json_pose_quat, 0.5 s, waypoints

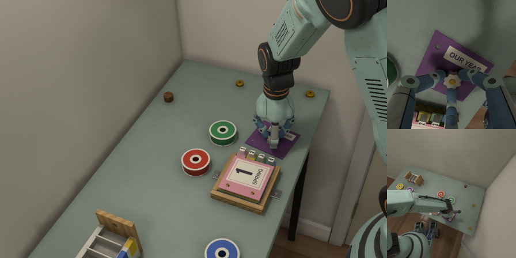R 181 -339 19, 0 0 -100, -84 55 0, 27, tips 0 -20 147, 18 11 147, -20 12 147. Base. Camera 283 425 816, 9 -70 -70, -100 -5 -8
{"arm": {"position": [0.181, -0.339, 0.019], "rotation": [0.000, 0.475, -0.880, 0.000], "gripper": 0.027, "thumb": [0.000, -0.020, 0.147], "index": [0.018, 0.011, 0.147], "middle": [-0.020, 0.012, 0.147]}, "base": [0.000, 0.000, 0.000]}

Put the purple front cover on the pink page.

{"arm": {"position": [0.181, -0.338, 0.037], "gripper": 0.010, "thumb": [0.000, -0.004, 0.139], "index": [-0.001, 0.000, 0.136], "middle": [-0.001, 0.001, 0.136]}}
